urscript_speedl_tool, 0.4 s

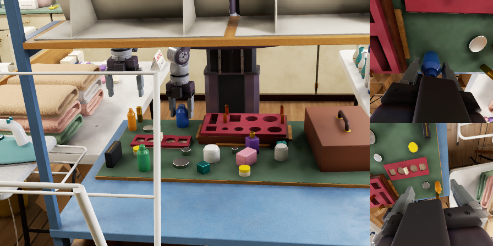R -231 558 1542, 0 100 0, -99 0 16, 94. L -50 689 1644, 0 100 0, -94 0 33, 58. Base. Camera 750, -2 40 91, 100 6 0

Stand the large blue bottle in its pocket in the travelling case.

speedl(in_tool([0.000, 0.000, 0.000, 0.00, 0.00, 0.00]), a=5) # right
rq_move(0) # right
speedl(in_tool([0.000, 0.000, -0.001, 0.00, 0.00, 0.00]), a=5) # left
rq_move(164) # left
set_base([0.000, 0.000, 0.000])
